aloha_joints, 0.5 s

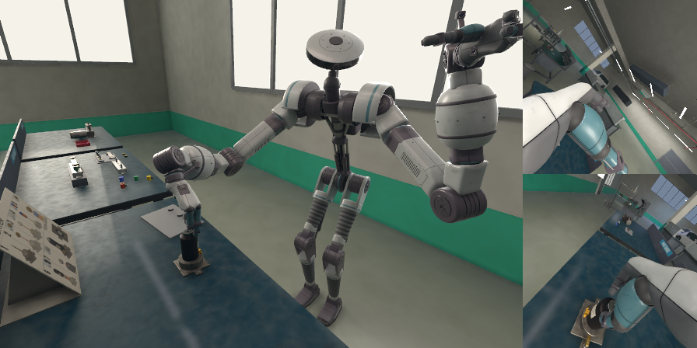R joints 72 21 -30 74 67 -88 -48, 828 -105 153, -1 -1 -100, 26 97 -1, 25, tips 22 27 153, 22 90 155, 9 54 93. L joints 59 46 32 134 36 -89 97, 554 523 742, 94 -35 -2, -35 -93 -13, 119, tips 21 14 152, 30 -130 154, 6 -130 154. Torso joints 485. Base. Camera 1277 626 667, -69 -63 -35, -67 74 0
[1.038, 0.806, 0.562, 2.336, 0.624, -1.550, 1.688, 1.00, 0.021, 0.014, 0.152, 0.030, -0.130, 0.154, 0.006, -0.130, 0.154, 1.257, 0.358, -0.525, 1.300, 1.166, -1.528, -0.830, 0.21, 0.022, 0.027, 0.153, 0.022, 0.090, 0.155, 0.009, 0.054, 0.093, 0.485, 0.000, 0.000, 0.000]

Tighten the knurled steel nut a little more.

[1.038, 0.806, 0.560, 2.335, 0.623, -1.549, 1.688, 1.00, 0.021, 0.013, 0.152, 0.030, -0.130, 0.154, 0.006, -0.130, 0.154, 1.282, 0.348, -0.525, 1.239, 1.171, -1.526, -0.861, 0.20, 0.022, 0.027, 0.153, 0.022, 0.089, 0.155, 0.008, 0.055, 0.092, 0.485, 0.000, 0.000, 0.000]
